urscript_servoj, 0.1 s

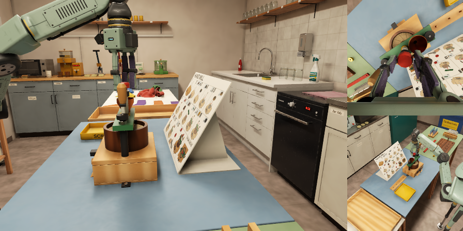R joints 66 119 -77 58 -70 115 -140, 704 -307 261, 0 0 -100, 65 76 0, 43. Torso joints 596. Base. Camera 661 -1011 337, 25 94 -25, 96 -27 -1
servoj([1.1584, 2.0751, -1.3500, 1.0157, -1.2219, 2.0038, -2.4454])
rq_move(164)
set_torso([0.596])
set_base([0.000, 0.000, 0.0000])

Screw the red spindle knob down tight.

servoj([1.1631, 2.0971, -1.3894, 1.0152, -1.1838, 1.9815, -1.9660])
rq_move(189)
